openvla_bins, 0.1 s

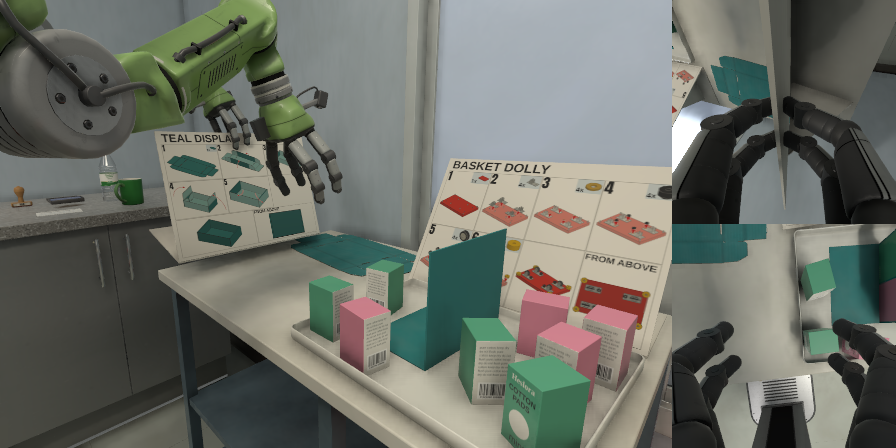R -46 -63 648, 31 85 43, 60 17 -78, 90, tips 18 -53 147, 18 52 147, -18 52 147, -18 -52 147. L -255 -211 1005, 45 88 17, -62 17 77, 0, tips 19 4 146, 18 -9 146, -18 -8 146, -18 5 145. Base. Camera 320, -1 -97 -23

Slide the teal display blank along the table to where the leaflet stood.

128 128 128 128 128 128 182 128 128 128 128 128 128 128 128 128 128 128 128 128 128 128 128 128 128 0 128 128 128 128 128 128 128 128 128 128 128 128 128 128 128
